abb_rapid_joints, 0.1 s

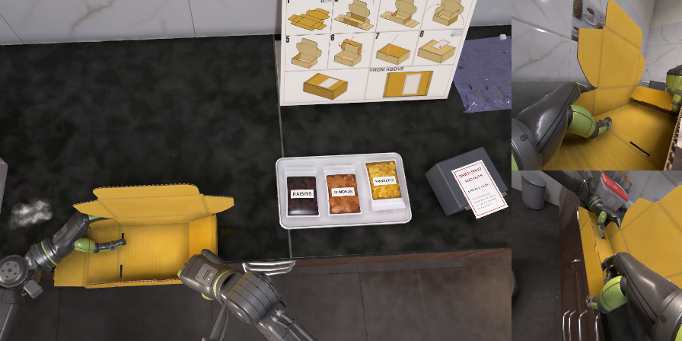R joints 51 34 -53 101 69 -69 -12, 477 -68 894, -1 2 -100, 44 90 1, 31, tips 15 16 124, 16 82 126, 7 43 72, -10 41 62, -21 39 58. L joints 23 24 -16 70 114 -44 -44, 578 132 866, 17 -86 -48, -83 14 -53, 36, tips 28 -25 123, 21 -78 125, 4 -73 125, -13 -69 122, -27 -74 109. Torso joints 421. Base. Camera 404 -177 1842, 33 2 -94, 9 -100 1
T_ROB_R: MoveAbsJ [50.7,34.3,-53.1,101.0,68.8,-69.2,-12.4], vmax, fine, tool0;
T_ROB_R: g_MoveTo 31.2;
T_ROB_R: Set_thumb [14.6,16.4,124.5];
T_ROB_R: Set_index [16.3,81.8,125.9];
T_ROB_R: Set_middle [6.5,43.5,72.1];
T_ROB_R: Set_ring [-10.2,41.5,62.1];
T_ROB_R: Set_little [-21.3,39.2,58.2];
T_ROB_L: MoveAbsJ [23.5,23.7,-16.2,70.2,113.7,-44.5,-43.8], vmax, fine, tool0;
T_ROB_L: g_MoveTo 35.6;
T_ROB_L: Set_thumb [28.3,-25.3,123.0];
T_ROB_L: Set_index [21.0,-78.4,125.4];
T_ROB_L: Set_middle [3.8,-73.5,125.3];
T_ROB_L: Set_ring [-12.6,-69.3,122.0];
T_ROB_L: Set_little [-27.1,-74.2,109.3];
Set_torso [420.5];
Set_base [0.0,0.0,0.0];

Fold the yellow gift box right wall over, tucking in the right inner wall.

T_ROB_R: MoveAbsJ [50.0,35.3,-52.9,102.5,65.8,-69.0,-8.3], vmax, fine, tool0;
T_ROB_R: g_MoveTo 35.1;
T_ROB_R: Set_thumb [14.7,13.5,124.5];
T_ROB_R: Set_index [14.0,83.8,124.9];
T_ROB_R: Set_middle [6.0,43.9,75.0];
T_ROB_R: Set_ring [-10.2,41.4,64.2];
T_ROB_R: Set_little [-20.9,39.3,58.5];
T_ROB_L: MoveAbsJ [23.3,23.1,-15.8,68.9,113.7,-45.0,-45.8], vmax, fine, tool0;
T_ROB_L: g_MoveTo 40.9;
T_ROB_L: Set_thumb [14.7,-18.4,124.3];
T_ROB_L: Set_index [21.4,-75.0,125.0];
T_ROB_L: Set_middle [3.7,-73.4,125.3];
T_ROB_L: Set_ring [-12.7,-68.7,121.9];
T_ROB_L: Set_little [-27.6,-74.2,109.2];
Set_base [0.1,-0.1,0.0];
